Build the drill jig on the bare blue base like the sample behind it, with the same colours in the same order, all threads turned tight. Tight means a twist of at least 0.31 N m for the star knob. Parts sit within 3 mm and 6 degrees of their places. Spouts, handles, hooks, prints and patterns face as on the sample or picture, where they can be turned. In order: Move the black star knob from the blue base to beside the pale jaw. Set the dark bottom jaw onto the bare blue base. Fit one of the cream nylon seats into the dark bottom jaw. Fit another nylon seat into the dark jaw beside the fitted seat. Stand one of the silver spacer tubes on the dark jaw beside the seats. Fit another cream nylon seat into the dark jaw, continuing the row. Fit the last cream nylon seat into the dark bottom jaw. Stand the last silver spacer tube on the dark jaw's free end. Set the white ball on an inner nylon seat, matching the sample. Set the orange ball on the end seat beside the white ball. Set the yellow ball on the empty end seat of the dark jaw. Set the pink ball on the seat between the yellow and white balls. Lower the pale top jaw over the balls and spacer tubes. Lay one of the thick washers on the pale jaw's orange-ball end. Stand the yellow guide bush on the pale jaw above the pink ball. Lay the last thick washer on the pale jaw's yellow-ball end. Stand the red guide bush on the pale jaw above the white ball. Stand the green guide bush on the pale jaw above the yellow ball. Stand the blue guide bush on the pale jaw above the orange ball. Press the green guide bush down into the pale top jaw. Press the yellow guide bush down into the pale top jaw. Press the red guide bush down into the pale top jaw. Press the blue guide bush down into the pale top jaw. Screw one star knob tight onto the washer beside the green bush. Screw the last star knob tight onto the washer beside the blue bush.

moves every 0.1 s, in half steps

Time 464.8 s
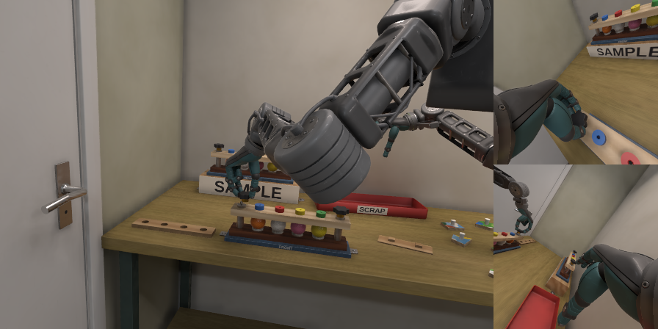C513 R612541544451587506414450511096t515488623i521606624m504606625r487607622e691540465 L501568470509600501577493437030t515477624i524432625m506433625r490457556e526521362

L500500500
hold
hold
hold
hold
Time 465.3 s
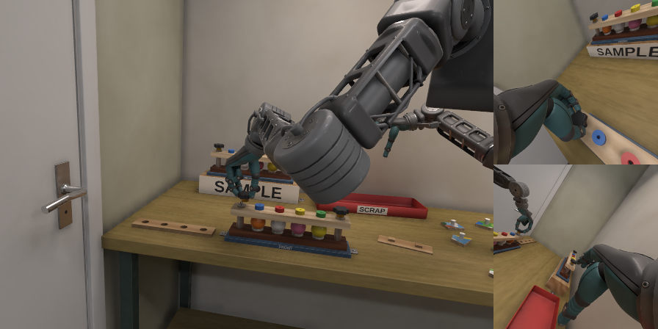C513 R612541544451587506414450511096t515488623i521606624m504606625r487607622e691540465 L501568470510600501577493437030t515477624i524432625m506433625r490457556e526521363

hold
L502496499
L502492499
L500490500
L498490501
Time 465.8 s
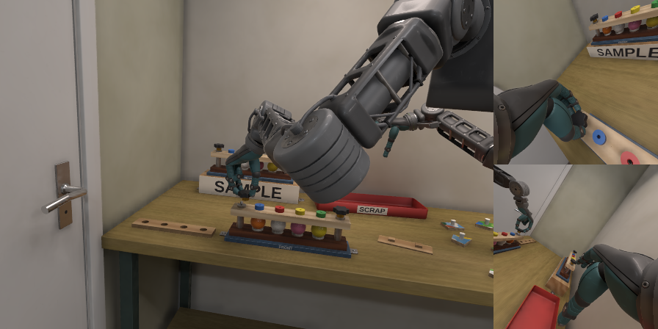C513 R612541544451587506414450511096t515488623i521606624m504606625r487607622e691540465 L501567470510600501577493437030t515477624i524432625m506433625r490457556e526521362

hold
L500498500
hold
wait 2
L498498501497500510500
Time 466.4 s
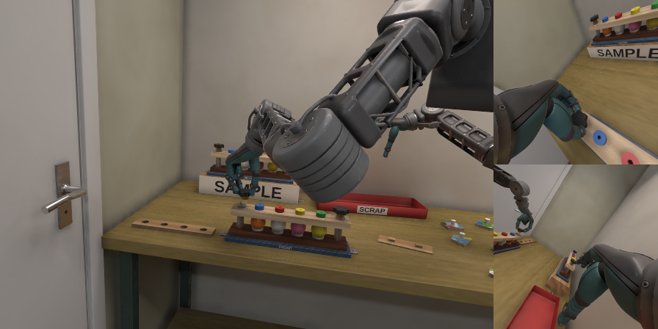C513 R612541544451587506414450511096t515488623i521606624m504606625r487607622e691540465 L501566470510600501577493437030t515477624i524432625m506433625r490457556e526521362

L496498501493500517500
L494498502492500523500
L494498502491500521500
L496500501
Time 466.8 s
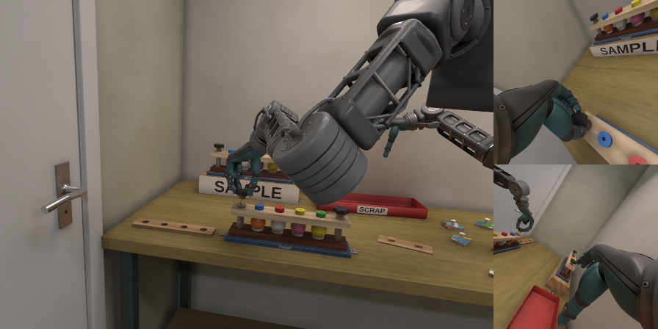C513 R612541544451587506414450511096t515488623i521606624m504606625r487607622e691540465 L499566470496600495578500437030t515477624i524432625m506433625r490457556e526523365

L498502501496500505500
hold
hold
hold
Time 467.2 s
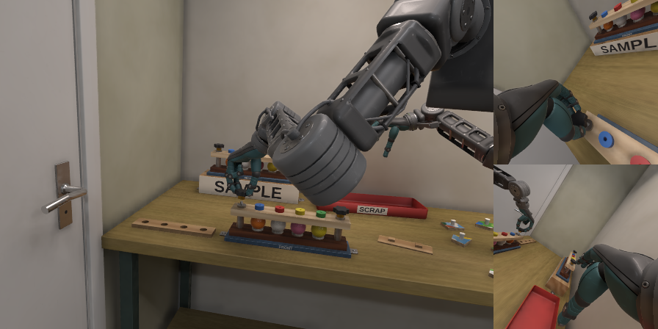C513 R612541544451587506414450511096t515488623i521606624m504606625r487607622e691540465 L499566470494600493578500437030t515477624i524432625m506433625r490457556e526523365

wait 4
L499500498503500500500
L499502498506500501500
L499506498507500503500
L500510500
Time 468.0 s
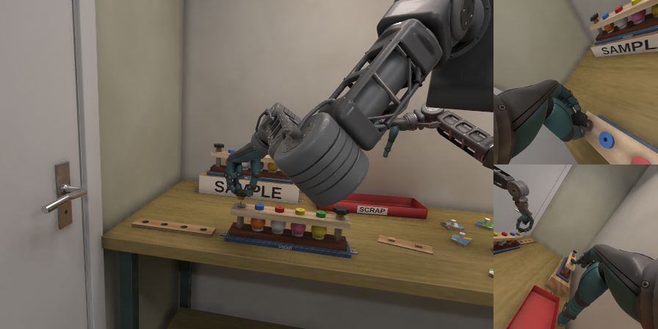C513 R612541544451587506414450511096t515488623i521606624m504606625r487607622e691540465 L499567470493600496578503437030t515477624i524432625m506433625r490457556e527523364

L501510502
L501510502
L500510500
L500512500
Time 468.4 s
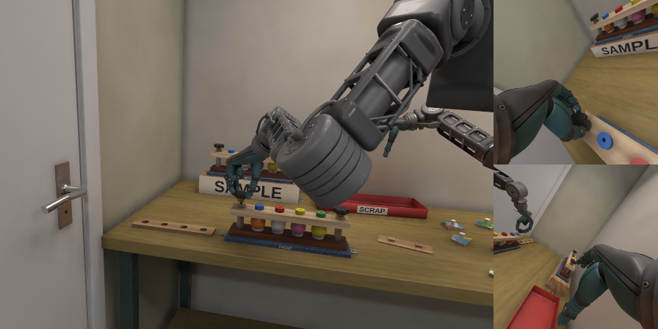C513 R612541544451587506414450511096t515488623i521606624m504606625r487607622e691540465 L499568470493600497578504437030t515477624i524432625m506433625r490457556e527523364

L500500500
hold
L502500499t504473492i498512497m500512495
hold
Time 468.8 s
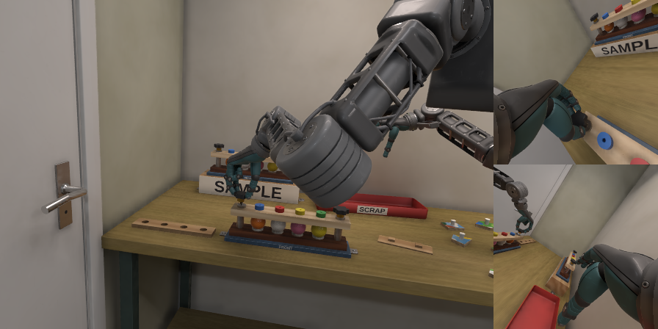C513 R612541544451587506414450511096t515488623i521606624m504606625r487607622e691540465 L499568470493600497578504437030t515477624i524432625m506433625r490457556e527523364

hold
hold
L502496499
L499492498
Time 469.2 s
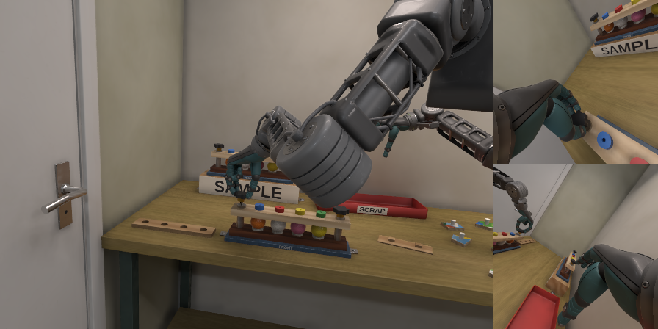C513 R612541544451587506414450511096t515488623i521606624m504606625r487607622e691540465 L499568470493600497578504437030t516477624i523432625m507433625r490457556e527523364

L499488498
L500490500
L500494500
hold
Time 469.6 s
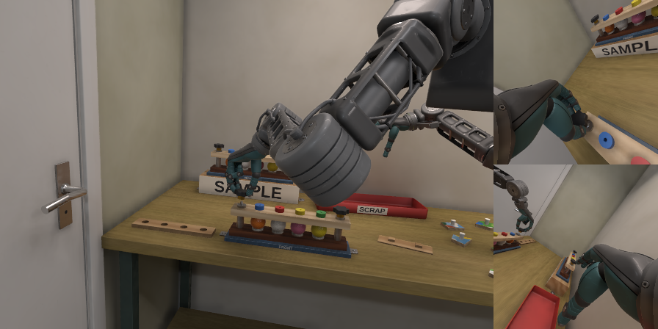C513 R612541544451587506414450511096t515488623i521606624m504606625r487607622e691540465 L499566470493600497578504437030t516477624i523432625m507433625r490457556e527523364

hold
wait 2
L501502502
L500504500
L502506499t501473492
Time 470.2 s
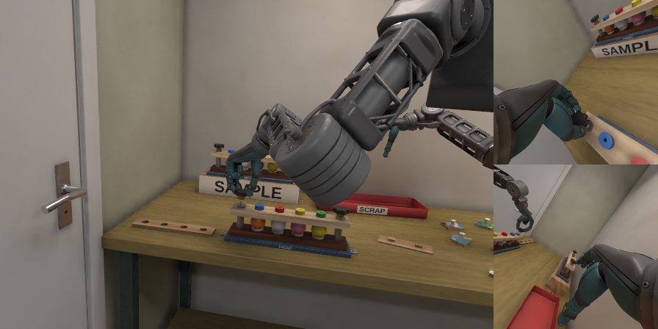C513 R612541544451587506414450511096t515488623i521606624m504606625r487607622e691540465 L499567470493600497578504437030t516477624i523432625m507433625r490457556e527523364

L502508499
L500510500
L500512500
L500512500
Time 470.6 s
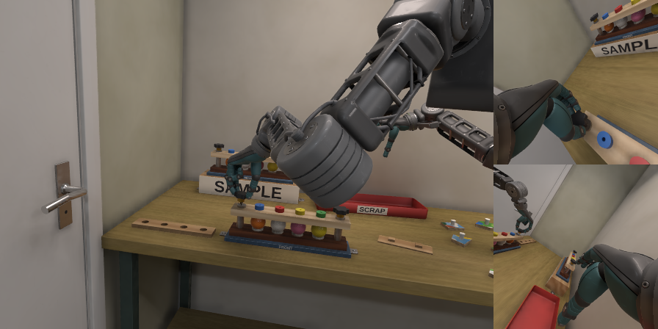C513 R612541544451587506414450511096t515488623i521606624m504606625r487607622e691540465 L499568470493600497578504437030t515477624i523432625m507433625r490457556e527523364

L502512499
L500500500
hold
L500500500
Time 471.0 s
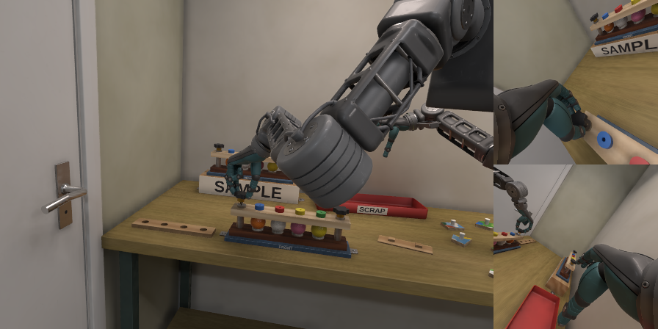C513 R612541544451587506414450511096t515488623i521606624m504606625r487607622e691540465 L499568470493600497578504437030t515477624i523432625m507432625r490457556e527523364

hold
L502500499
hold
hold
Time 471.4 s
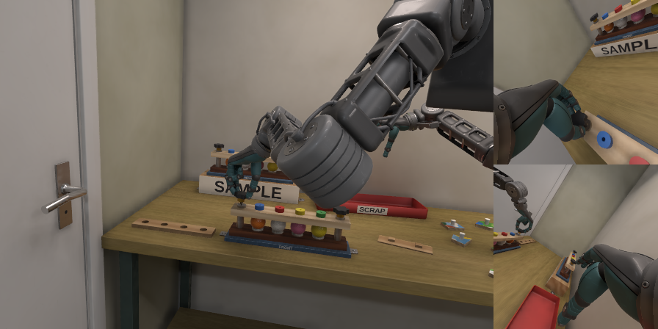C513 R612541544451587506414450511096t515488623i521606624m504606625r487607622e691540465 L499568470493600497578504437030t515477624i523432625m507432625r490457556e527523364

L500496500
L500490500
L500486500
L500490500
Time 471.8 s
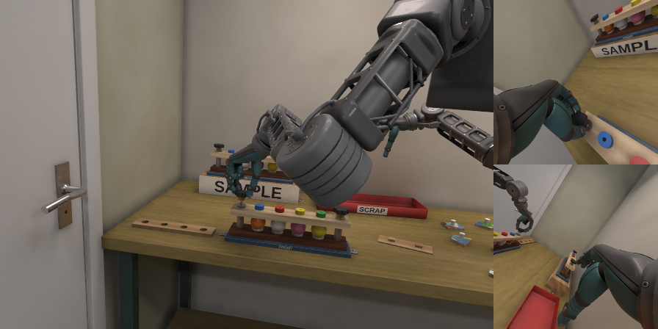C513 R612541544451587506414450511096t515488623i521606624m504606625r487607622e691540465 L499567470493600497578504437030t515477624i523432625m507432625r490457556e527523364

hold
hold
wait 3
L499502498500500497500
L499504498503500493500
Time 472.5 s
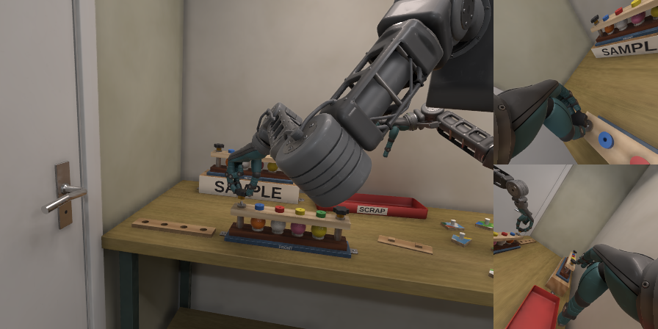C513 R612541544451587506414450511096t515488623i521606624m504606625r487607622e691540465 L499566470493600497578503437030t515477624i523432625m507432625r490457556e527523364

L499506498501500492500
L499508498501500494500
L500510500
L500512500
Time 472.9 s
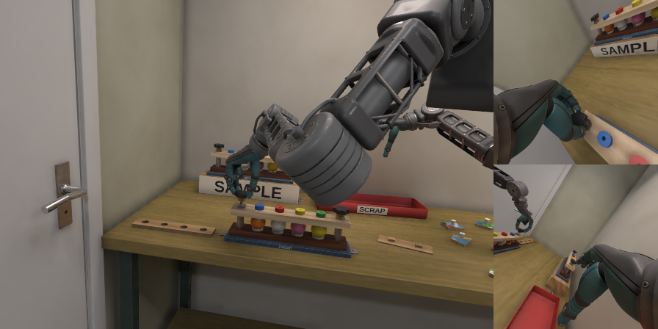C513 R612541544451587506414450511096t515488623i521606624m504606625r487607622e691540465 L499568469497600498578501437030t515477624i523432625m507432625r490457556e527522363

L500512500
L500510500
L500508500
R499500498
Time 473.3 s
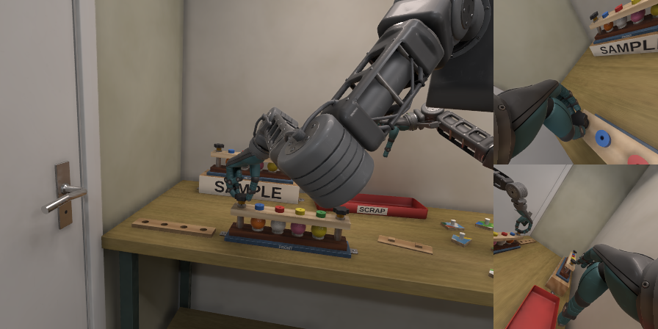C513 R612541544451587506414450511096t515488623i521606624m504606625r487607622e691540465 L499570469497600498578501437030t515477624i523432625m507432625r490457556e528523363

hold
R500500500 L500500500
hold
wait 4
L502502499499544498500t503473492
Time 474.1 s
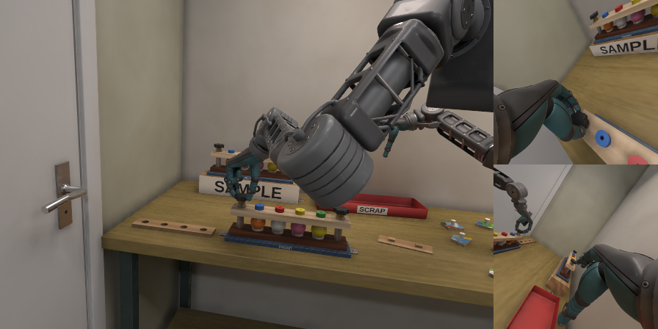C513 R611541544451587506414450511096t515488623i521606624m504606625r487607622e691540465 L499569469497600498578501437030t515477624i523432625m507432625r490457556e528523363

L502504499498588497500
L502504496498606497500
L502504496498598497500e434408490
L501506494498590497500
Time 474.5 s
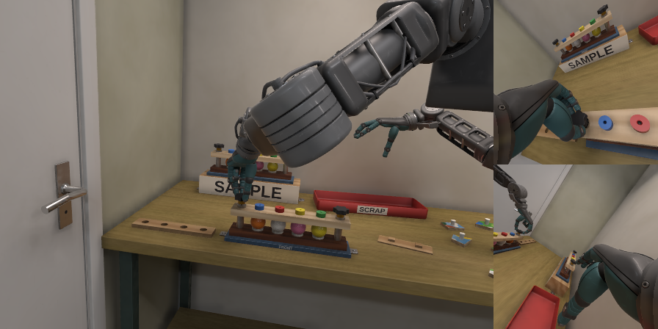C513 R611541544451587506414450511096t515488623i521606624m504606625r487607622e691540465 L499569470497600498534499406030t515476624i523432625m507432625r490457556e516506358

L498506494496586498500
L498506494496584498500
L498506494496588498500
L498506494495596496500
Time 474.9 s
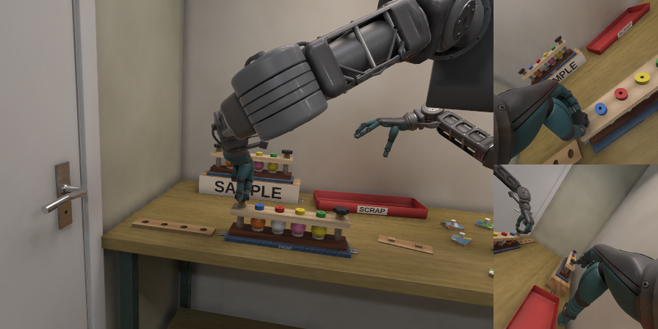C513 R612541544451587506414450511096t515488623i521606624m504606625r487607622e691540465 L499569470497600498469497405030t516476624i523431625m507432625r490457556e510502363

L499504496496586498500
L498500497498554497500
L497498495
hold
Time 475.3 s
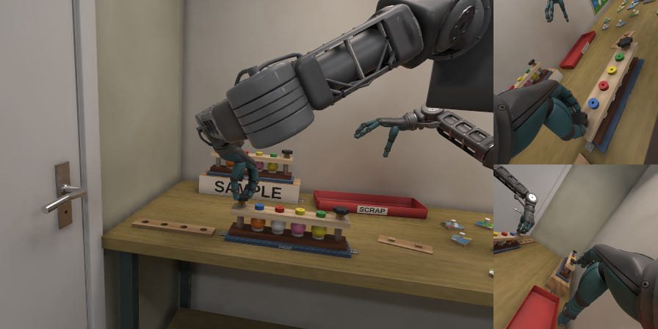C513 R612541544451587506414450511096t515488623i521606624m504606625r487607622e691540465 L500569470498600499434498425030t516476624i523431625m507431625r490457556e508506370

hold
L506502484498496501500t500485496i499509498m500508497
L514504471498494501500t500497500i500502500m500502500
L517504451498490501500t501502500i500498500m500499500
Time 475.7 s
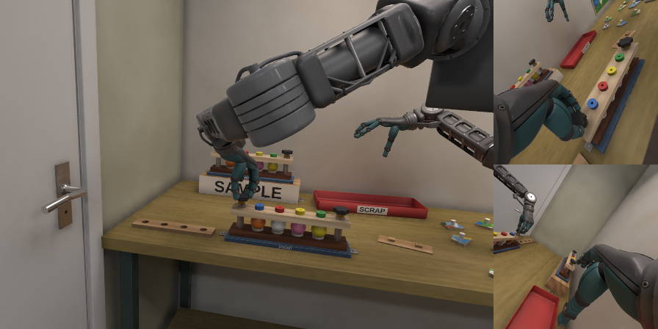C513 R611541545451587506414450511096t515488623i521606624m504606625r487607622e691540465 L500569469498600499436498423030t513475624i523430625m507430625r490457556e508504368

L513506435496488501500t505505500i500496500m500499499
L492506433496486501500t503509500i500492500m500499499r500501502
L464504449498484501500t500509500i500493500m499498499r500501505
L452500480500484500500m499496499r500501505
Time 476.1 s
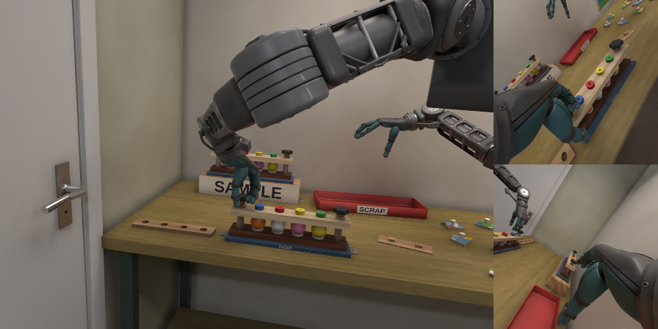C513 R612541544451587506414450511096t515488623i521606624m504606625r487607622e691540465 L500569457498600498443497418046t516483624i523423626m508421626r490458558e510496359

L447502501500482500500t499502500m498499499r500501506
L440500523500482503500i501499500m497503499r500501505
L437498539501480504500m494506500r500501504
L449498560502476506500m490504501
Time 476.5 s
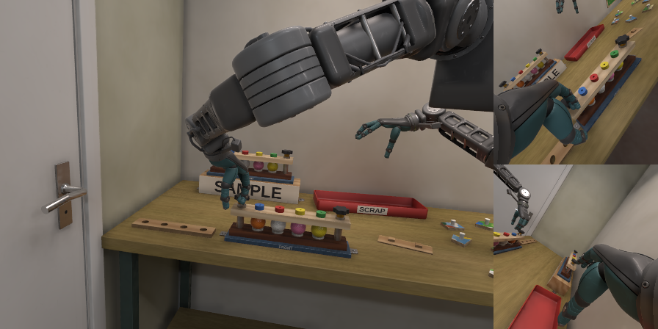C513 R612541543451587506414450511096t515488623i521606624m504606625r487607622e691540465 L491569457498600499450498413047t515485624i524424625m511423623r490460565e509497360

L496508564498478501500m494499502
L536506541497480500500m498500501
L557506521497482500500i501493500m501500500
L568506503497484500500i502492500
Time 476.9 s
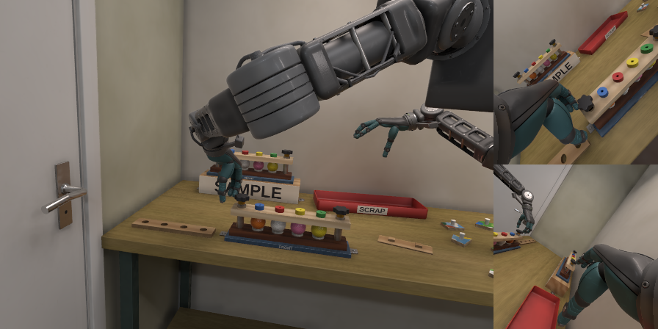C513 R611541544450587506414450511096t515488623i521606624m504606625r487607622e691540465 L491569467498600498463497407048t515485624i521424625m505422625r490460566e509502364

L578506482499486498500i502494500
L561504462499486498500i502503500
L540502452499486498500i501503500
L515502448497486500500i501503500m500508500
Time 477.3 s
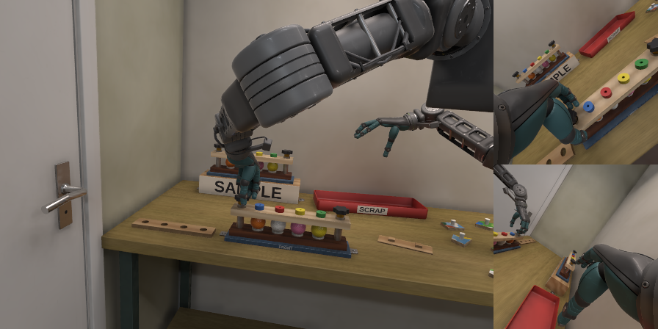C513 R612541544451587506414450511096t515488623i521606624m504606625r487607622e691540465 L504569463499600498472498404054t515485624i524419625m507414626r490460566e510495357

L487504448498486501500m499510499
L463502465500484500500m499509499
L449502487500484500500
L440502506498482501500
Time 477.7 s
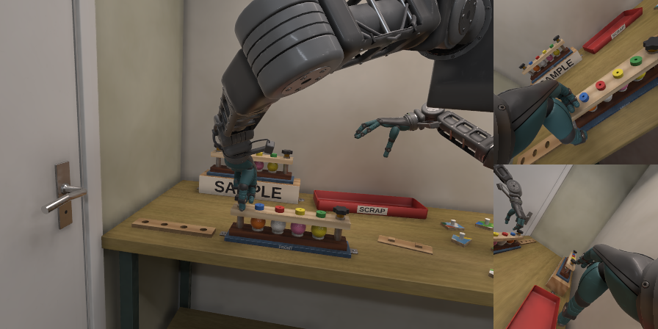C513 R612541544451587506414450511096t515488623i521606624m504606625r487607622e691540465 L500569455499600498481498402046t515485624i524421625m508428623r490460566e510487352

L446504521498482501500m498497502
L468506535498482501500i499500500m498497502
L486504546498484501500i499495501m499496501
L516502550500484500500i500493501m500497500
